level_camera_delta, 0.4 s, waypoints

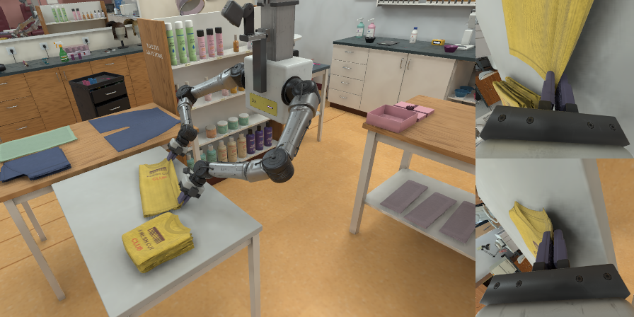R -404 798 1388, -64 74 -21, 70 67 23, 4. L -283 800 1025, -64 74 -22, 70 67 23, 6. Base. Camera 831, -3 51 86, 100 5 0

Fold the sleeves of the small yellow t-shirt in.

R509504503499500505497 L508504503498500505501 B500500500
